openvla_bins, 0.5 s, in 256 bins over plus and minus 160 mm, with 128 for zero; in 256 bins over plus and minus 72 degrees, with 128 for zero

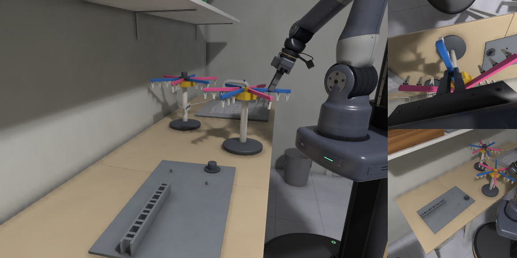R 306 -162 1050, -39 85 35, -17 31 -94, 11. Base. Camera 1178, 0 -95 -31

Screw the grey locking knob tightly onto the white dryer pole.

128 128 129 128 128 128 101 128 128 128
